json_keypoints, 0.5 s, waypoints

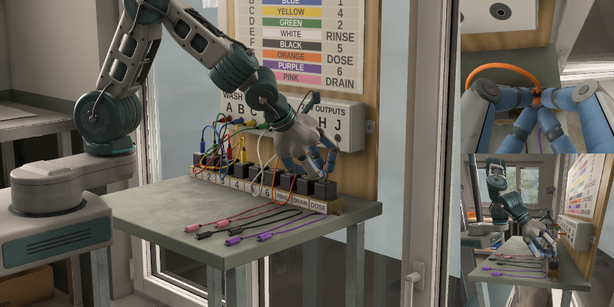R 583 -269 97, 64 -5 -76, -59 -67 -45, 12, tips 0 -19 156, 18 0 156, 0 11 154, -11 0 154. Base. Camera -643 -1367 523, 64 73 -23, 75 -66 -2
{"arm": {"points": [505.7, -263.2, 188.4, 592.2, -258.4, 103.9, 573.7, -279.6, 89.6], "thumb": [0.0, -19.3, 156.0], "index": [18.3, 0.0, 155.9], "middle": [0.0, 11.3, 153.7], "ring": [-11.1, 0.0, 153.6]}, "base": [0.0, 0.0, 0.000]}

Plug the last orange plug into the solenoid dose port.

{"arm": {"points": [505.7, -263.2, 185.0, 588.8, -262.4, 97.9, 577.0, -275.8, 88.8], "thumb": [0.0, -14.4, 154.0], "index": [8.9, 0.0, 151.4], "middle": [0.0, 7.5, 151.5], "ring": [-7.3, 0.0, 151.5]}, "base": [-0.1, 0.0, 0.000]}
